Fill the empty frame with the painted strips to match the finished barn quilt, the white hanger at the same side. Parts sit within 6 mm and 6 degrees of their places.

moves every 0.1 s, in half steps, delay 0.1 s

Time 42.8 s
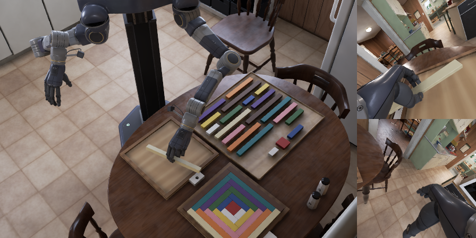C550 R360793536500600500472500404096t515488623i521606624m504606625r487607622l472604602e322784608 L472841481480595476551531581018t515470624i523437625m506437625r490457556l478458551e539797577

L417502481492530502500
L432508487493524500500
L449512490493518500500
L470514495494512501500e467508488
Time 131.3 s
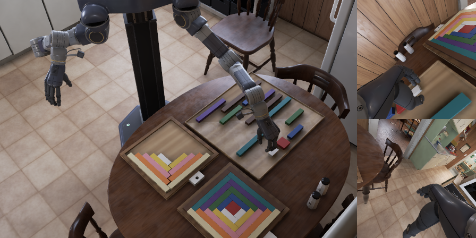C550 R361793536500600500472500404096t515488623i521606624m504606625r487607622l472604602e322784609 L581841495499600497439502579032t515477624i523430626m506430625r490459566l478461560e547804593

L550508504504482498500
L531510504503488499500
L518510502
L506508502500498500500
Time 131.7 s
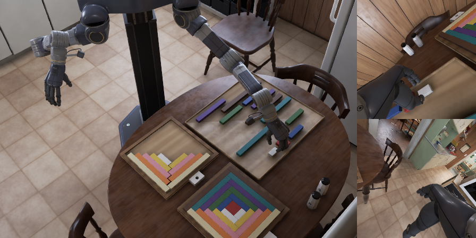C550 R361793536500600500472500404096t515488623i521606624m504606625r487607622l472604602e322784609 L589844496500600500432500573032t515477624i523430626m506430625r490459566l478461560e548801590

hold
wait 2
L501498503
L501500503
L499514502
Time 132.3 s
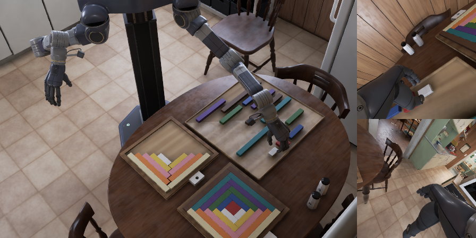C550 R361793536500600500472500404096t515488623i521606624m504606625r487607622l472604602e322784609 L589844495500600500431500573032t515477624i523430626m506430625r490459566l478461560e547801590

L496530502
L496532502
L499526502t500495500i500505500m500504500
L501518503i500506500m500505500
